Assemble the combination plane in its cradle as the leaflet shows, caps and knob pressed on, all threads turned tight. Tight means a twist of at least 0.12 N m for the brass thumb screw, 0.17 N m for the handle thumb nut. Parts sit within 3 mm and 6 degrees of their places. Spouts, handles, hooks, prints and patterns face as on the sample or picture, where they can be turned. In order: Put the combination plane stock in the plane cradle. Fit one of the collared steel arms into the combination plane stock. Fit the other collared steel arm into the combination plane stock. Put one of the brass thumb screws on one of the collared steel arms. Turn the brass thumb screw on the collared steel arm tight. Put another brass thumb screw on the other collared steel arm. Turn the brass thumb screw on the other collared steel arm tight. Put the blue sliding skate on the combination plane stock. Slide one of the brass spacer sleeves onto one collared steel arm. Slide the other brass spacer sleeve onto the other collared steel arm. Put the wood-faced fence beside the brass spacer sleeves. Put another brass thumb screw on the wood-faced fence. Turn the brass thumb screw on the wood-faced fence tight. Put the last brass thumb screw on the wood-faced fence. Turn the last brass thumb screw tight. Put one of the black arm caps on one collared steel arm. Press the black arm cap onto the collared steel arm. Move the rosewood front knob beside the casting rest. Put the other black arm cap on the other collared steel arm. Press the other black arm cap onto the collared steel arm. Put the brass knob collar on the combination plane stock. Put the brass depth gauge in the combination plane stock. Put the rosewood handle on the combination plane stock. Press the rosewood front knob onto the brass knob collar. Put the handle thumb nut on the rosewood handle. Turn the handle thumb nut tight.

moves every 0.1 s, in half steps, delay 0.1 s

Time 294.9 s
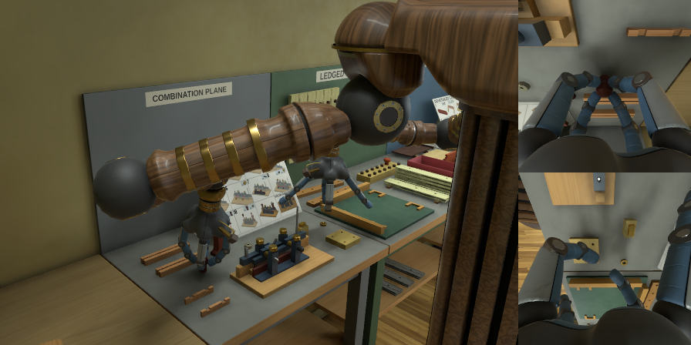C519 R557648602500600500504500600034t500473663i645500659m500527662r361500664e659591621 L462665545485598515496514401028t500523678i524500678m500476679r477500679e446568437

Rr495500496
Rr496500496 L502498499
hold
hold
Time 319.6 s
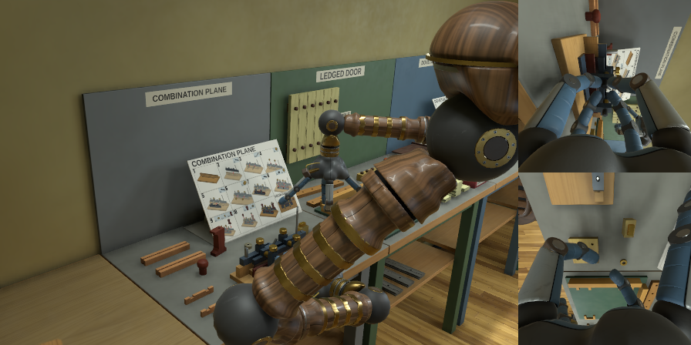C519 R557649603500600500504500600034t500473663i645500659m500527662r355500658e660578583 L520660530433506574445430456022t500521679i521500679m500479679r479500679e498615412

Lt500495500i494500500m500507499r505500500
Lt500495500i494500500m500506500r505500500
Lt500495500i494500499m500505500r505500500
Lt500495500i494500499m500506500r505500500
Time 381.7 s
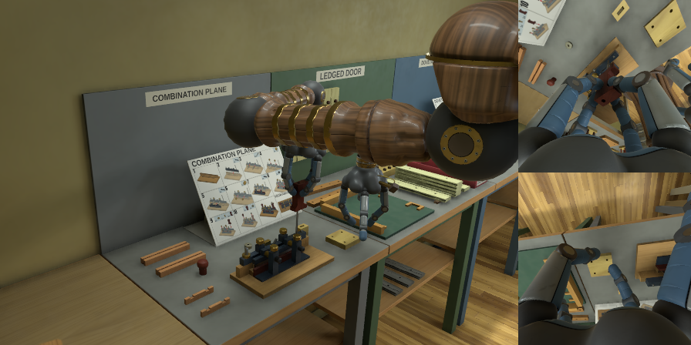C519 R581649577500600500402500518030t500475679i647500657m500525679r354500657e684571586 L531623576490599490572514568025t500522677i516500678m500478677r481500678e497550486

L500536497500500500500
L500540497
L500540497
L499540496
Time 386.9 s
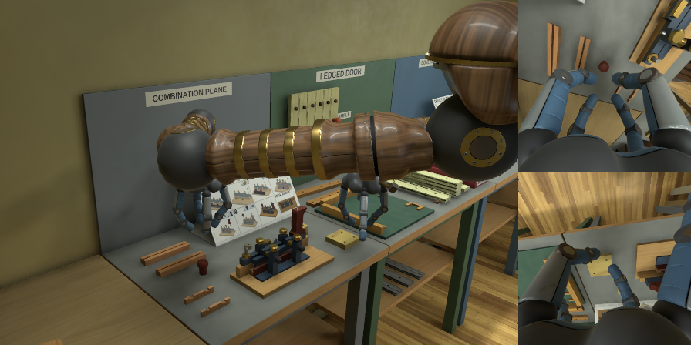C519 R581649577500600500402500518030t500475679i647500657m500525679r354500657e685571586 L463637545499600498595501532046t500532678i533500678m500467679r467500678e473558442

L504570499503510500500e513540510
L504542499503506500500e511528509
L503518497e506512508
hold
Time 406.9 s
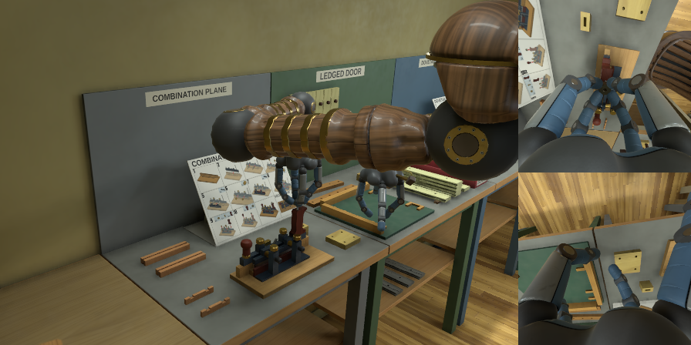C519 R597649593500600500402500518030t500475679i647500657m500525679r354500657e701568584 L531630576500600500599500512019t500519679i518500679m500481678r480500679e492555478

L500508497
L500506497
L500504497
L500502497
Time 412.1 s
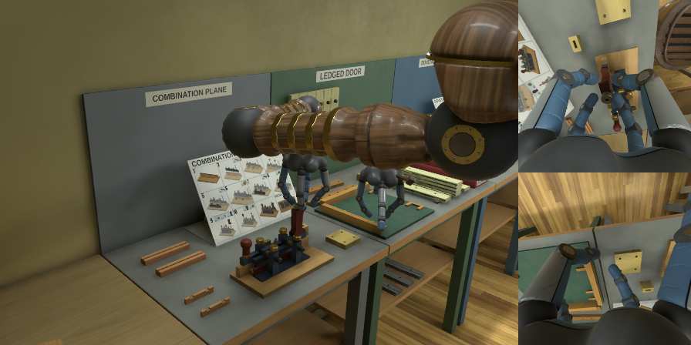C519 R598649593500600500402500518030t500475679i647500657m500525679r354500657e701568584 L535634581500600499597500475041t500530679i531500679m502470679r467506679e496555484

L455500484r504491499
L470502462r509491498e473500468
L484500448r504495499e469498463
L486498444t500495498m500499500r501498500
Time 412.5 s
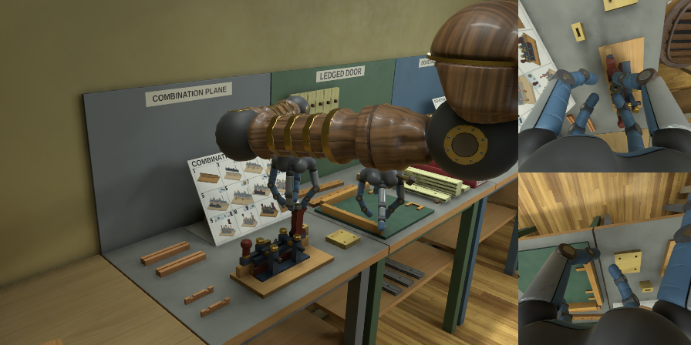C519 R597649593500600500402500518030t500475679i647500657m500525679r354500657e701568584 L527634578500600500597500475045t500535681i531500679m500470679r469502679e492555479

L509498458t500495497
L536498477r499501500
L551500486t500501500
L553500489t500501501i497505499
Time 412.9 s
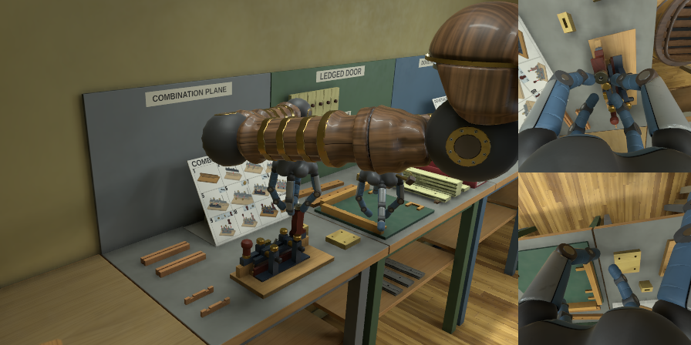C519 R597649592500600500402500518030t500475679i647500657m500525679r354500657e701568584 L528634570500600501597501476041t500530678i533493680m500469679r470500679e488556473

L542500509i492508498e523500530
L527500529i490512497e532498541
L516498547i496506499e538498544
L512500551i500502500m505504499e539500546
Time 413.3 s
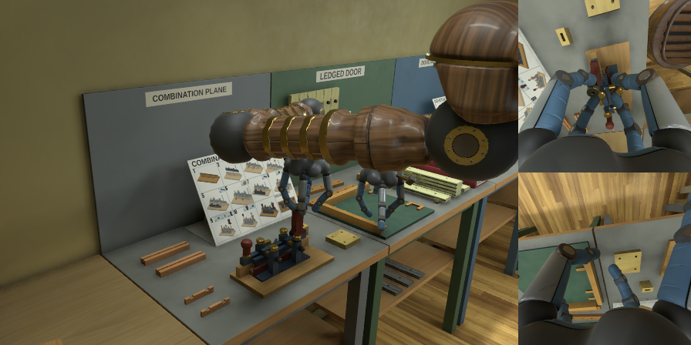C519 R597649593500600500402500518030t500475679i647500657m500525679r354500657e701568584 L536634571499600500597501476044t500531679i532497679m495467679r469500679e492556478

L494500539m509508498e526498530
L467500520m507508498
L451496510m504503499
L447498503m501500500r502495500
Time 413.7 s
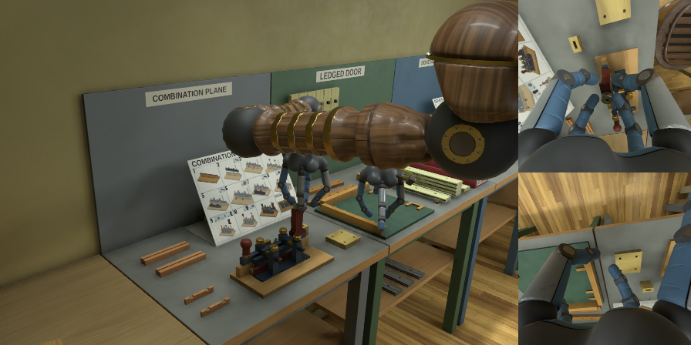C519 R598649593500600500402500518030t500475679i647500657m500525679r354500657e701568584 L535634581500600499597500475042t500531679i530500679m499470679r467505679e496555484

L456498482i501500500r505491499
L473500462r510492497
L484500448m499499500r504496498e469504461
L486500444r501498500e470500462
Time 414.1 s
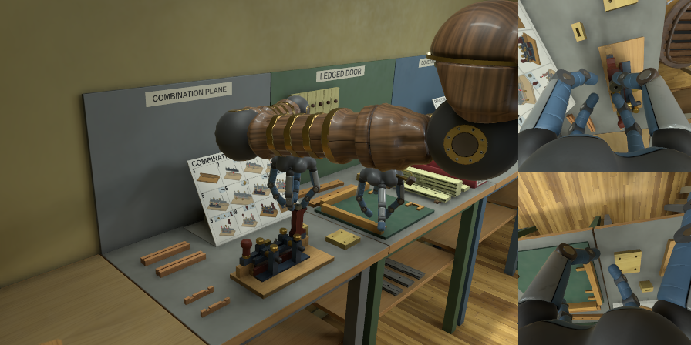C519 R597649593500600500402500518030t500475679i647500657m500525679r354500657e701568584 L527634578500600500597500475045t500535680i531500679m500470679r469502679e492556479

L509498458t500495498r499499500e486502480
L536498477e504504505
L549500487t500500499e510504512
L553500489t500501500i497505499
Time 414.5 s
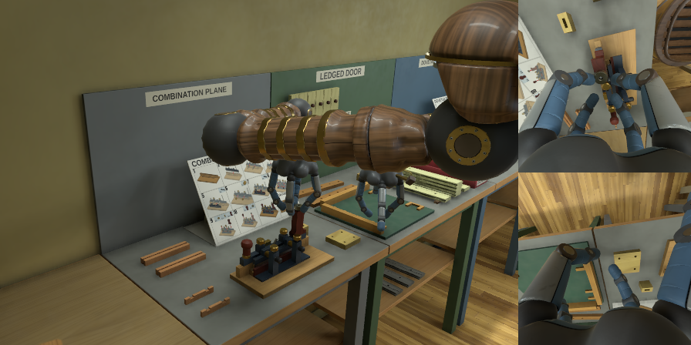C519 R597649592500600500402500518030t500475679i647500657m500525679r354500657e701568584 L528634570500600501597501476041t500530679i533493679m500470679r470500678e488556473

L543500508i492508498
L529498531i490512497
L522498544i489514497
L520500546i493515497
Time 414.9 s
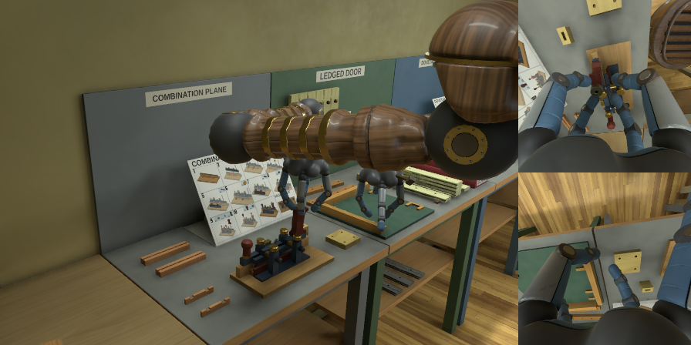C519 R597649593500600500402500518030t500475679i647500657m500525679r354500657e701568584 L536634573499600500597501476045t500531679i534491679m495466679r469500678e492556478

L513500528i500503500m506508498
L504498507i503499501m503506498
Lm501502499
Li502498501m499500500
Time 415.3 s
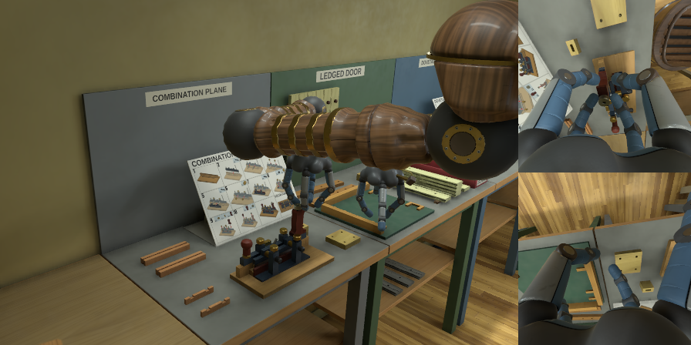C519 R598649593500600500402500518030t500475679i647500657m500525679r354500657e701568584 L539634580500600500597500475042t500531679i529502678m501470679r469500678e497556484

Lm499499501
hold
L491500502
L470500507e501496502
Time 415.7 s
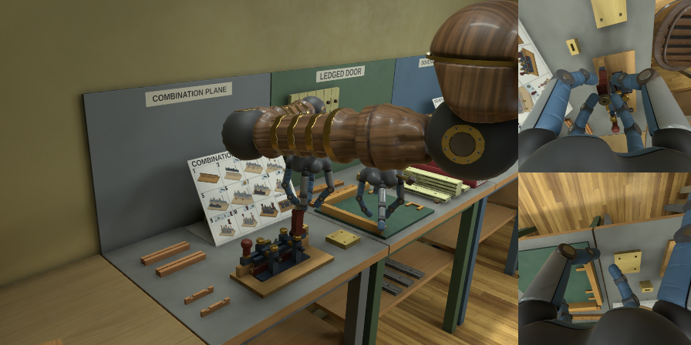C519 R597649593500600500402500518030t500475679i647500657m500525679r354500657e701568584 L538634580500600500597500475042t500531679i530500679m500470679r469500678e496556484

L454498508e500494503
L447498508e497496497
L452498496r502494500
L467500473r508492498
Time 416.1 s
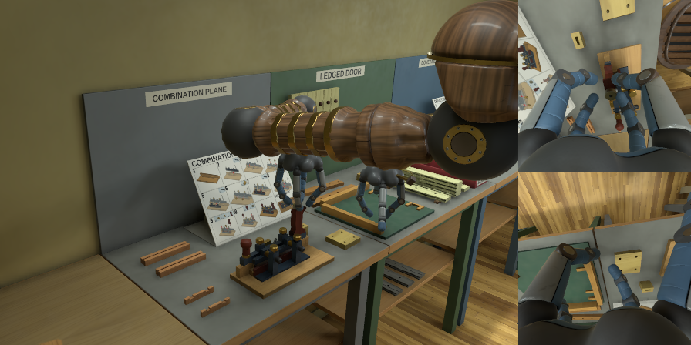C519 R598649593500600500402500518030t500475679i647500657m500525679r354500657e701568584 L531634581500600499597500475042t500531679i530500679m500469679r462509680e496555483

L483500452r506495498
L484500440t500497499r502497499
L497498450t500494498r500499500
L524498469e496500495
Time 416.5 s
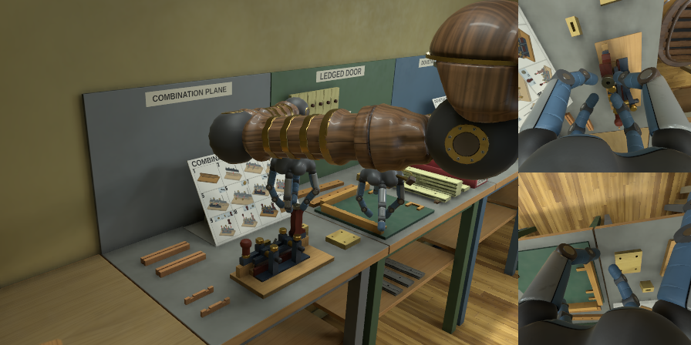C519 R598649593500600500402500518030t500475679i647500657m500525679r354500657e701568584 L526634574500600500597500475045t500533679i531500679m500469679r470499678e489556475

L544500481t500499500e508498512
L554500486
L551500498i496510499
L534500521i491512497
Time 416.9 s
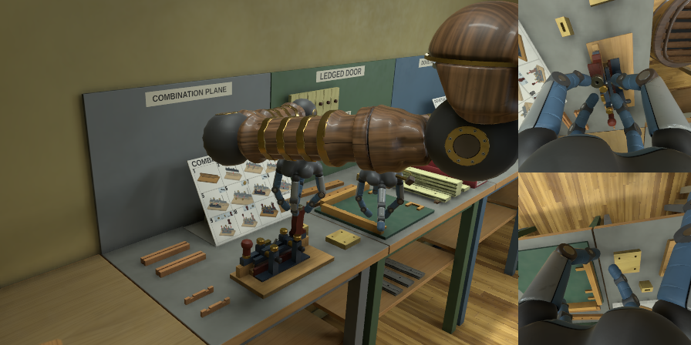C519 R597649593500600500402500518030t500475679i647500657m500525679r354500657e701568584 L532634570499600501597501476041t500530679i538490681m500469679r470500678e488556474

L524498537i489516497
L523498546i490516497
L507500542i496506499m505505498e532496538
L478500527i501498500m505508497
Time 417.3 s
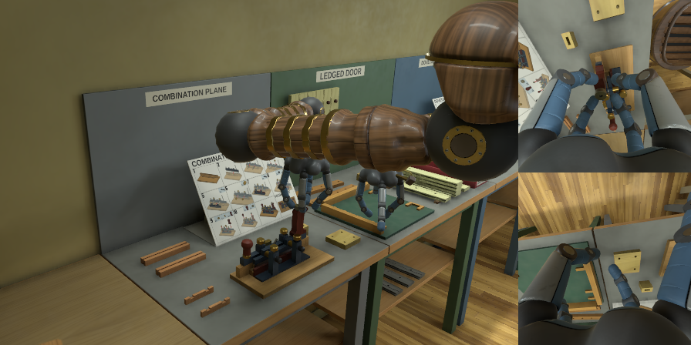C519 R597649592500600500402500518030t500475679i647500657m500525679r354500657e701568584 L537634577499600500597501476048t500530679i529503678m497463681r470500678e495556482

L455498515i503496501
L448498507m501501500
L451498495m499499500
L467500473r508488498
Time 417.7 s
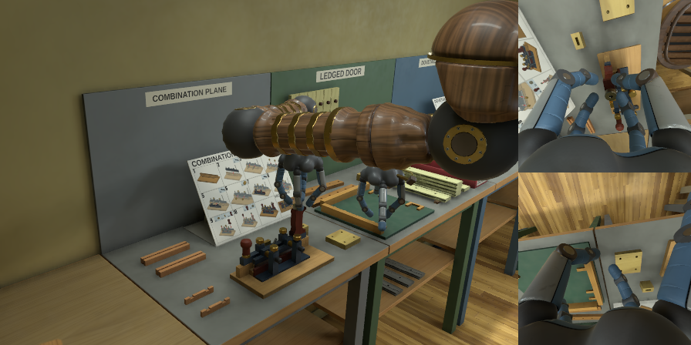C519 R598649593500600500402500518030t500475679i647500657m500525679r354500657e701568584 L533634581500600499597500475040t500530679i530501678m501471678r465510680e496555483

L482500455e471500466
L483500443r502500500
L496500449r500501500
L524498466t500496498
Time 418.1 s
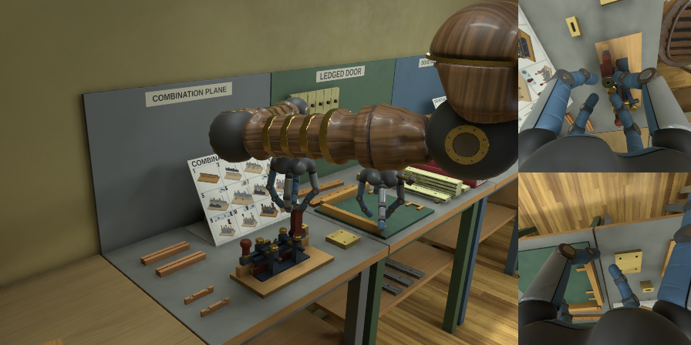C519 R598649593500600500402500518030t500475679i647500657m500525679r354500657e701568584 L527634576500600500597500475046t500535680i530500679m500470679r470498679e489555475

L544498481t500499499
L554500486
L551500498t500501501i495506499r500501500e518500524
L534500521i490508497
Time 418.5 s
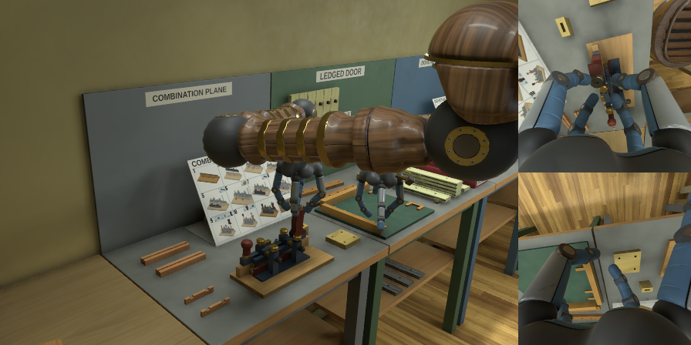C519 R597649593500600500402500518030t500475679i647500657m500525679r354500657e701568584 L532634570500600501597501476041t500530678i539491681m500469679r470499679e488557474

L524498537i489513497
L522498547i490514497m503501500
L507500542i496508499
L478500527i501501501m504508498
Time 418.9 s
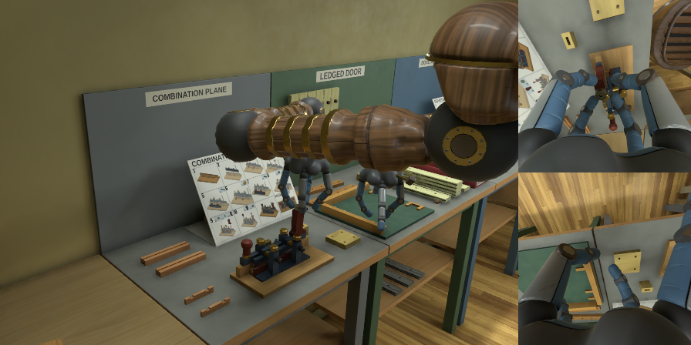C519 R597649592500600500402500518030t500475679i647500657m500525679r354500657e701568584 L537634577499600500597501476048t500531679i529500678m497463680r470500679e495556482

L456498514i503499501m501503499e501496502
L448498507i503498501m500501500r500497500e497496497
L451498495m499499500r502494500e490498488
L465500474r507490498e479502476
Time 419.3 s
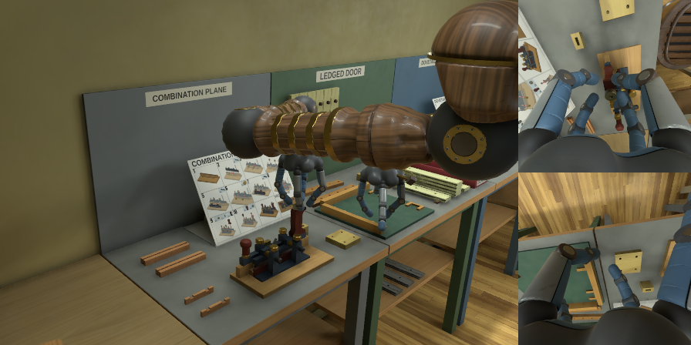C519 R598649593500600500402500518030t500475679i647500657m500525679r354500657e701568584 L531634581500600499597500475042t500531679i530501679m501470679r463511680e496555483

L482500455r507492498e473504468
L485500442r502497499e469504461
L496500449t500494498r500499500
L522498468t500496498
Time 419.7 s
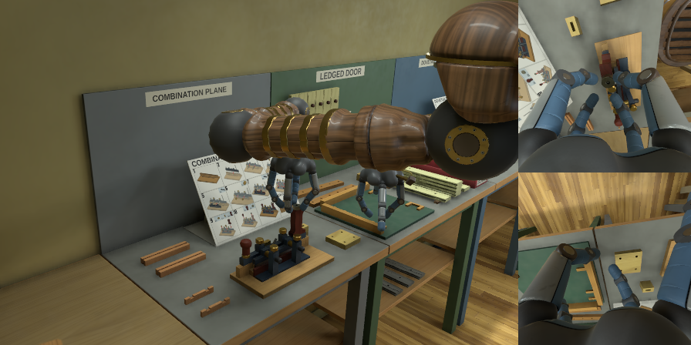C519 R598649593500600500402500518030t500475679i647500657m500525679r354500657e701568584 L526634574500600500597500475045t500533680i531500679m500469679r470499679e489555475

L544500481t500499499
L555500487
L551500498i495510498
L535500520i490513497e527498535
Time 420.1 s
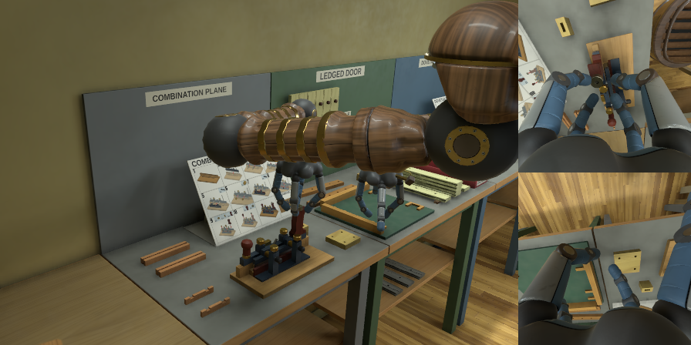C519 R597649593500600500402500518030t500475679i647500657m500525679r354500657e701568584 L532634570499600501597501476042t500530678i538490681m500469679r470500679e489557474

L527500538i489517496e536496545
L523500546i489517497e540498547
L507500542i496505499m505506499
L478498527i501498501m504507498
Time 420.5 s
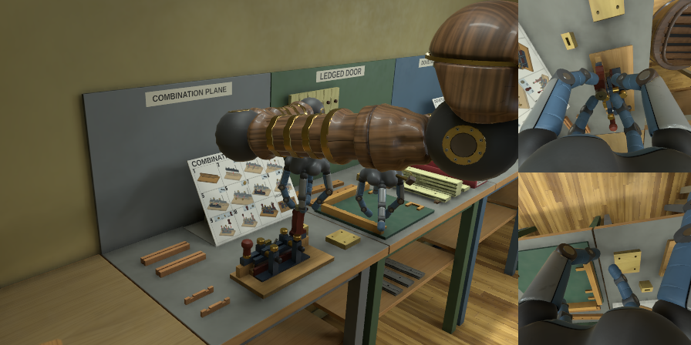C519 R597649592500600500402500518030t500475679i647500657m500525679r354500657e701568584 L537634577499600500597501476047t500530678i529503678m498464680r470500679e495556482

L454498513i503496501
L447498508m500501500
L462500493m499499500r501495500
L494502465m499499500r506491498
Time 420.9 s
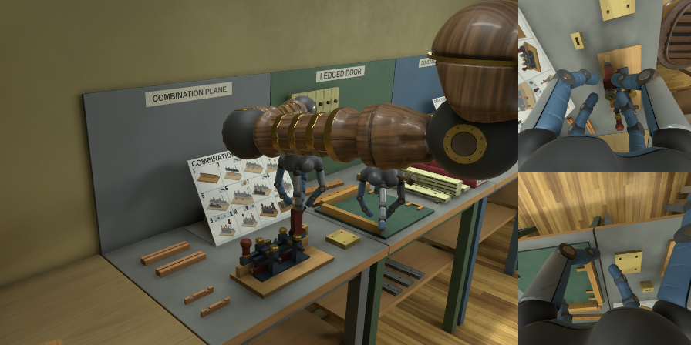C519 R598649593500600500402500518030t500475679i647500657m500525679r354500657e701568584 L531634581500600499597500475041t500530678i530501678m501470679r463511680e496556483

L515502459501480502500r507492498e483504480
L512500474500446500500t500501501r502496499e495504494
L505496490500442500500r500499500
L503498497500470500500
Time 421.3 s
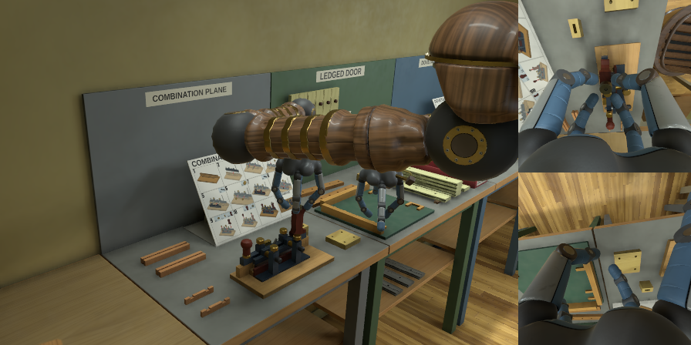C519 R597649593500600500402500518030t500475679i647500657m500525679r354500657e701568584 L531635576500600500600500495042t500530678i530501678m500469679r470499679e492556479

hold
hold
L499498496
L499498496t500495500i496499500m500505500r504500500
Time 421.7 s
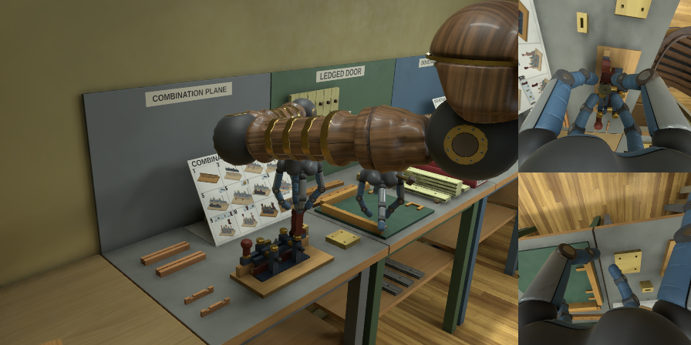C519 R597649593500600500402500518030t500475679i647500657m500525679r354500657e701568584 L531635576500600500600500508042t500531679i530501678m500469679r469500679e492557479

hold
L500500497t500495500i496500500m500505500r505500500
Lt500495500i496500500m500505500r505500500
Lt500495500i496500500m500505500r505500500
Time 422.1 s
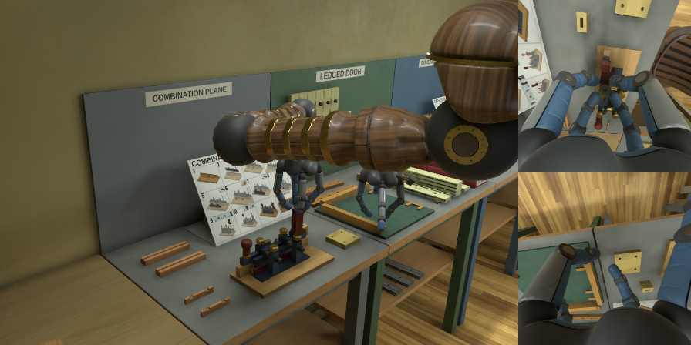C519 R597649593500600500402500518030t500475679i647500657m500525679r354500657e701568584 L531635576500600500600500508032t500525679i526500679m500474679r474500679e492557479

Lt500500499i495500500m500505500r505500500
Li495500500m500505500r505500500
Lt500502500i495500500m500505500r505500500
Li495500500m500506500r505500500
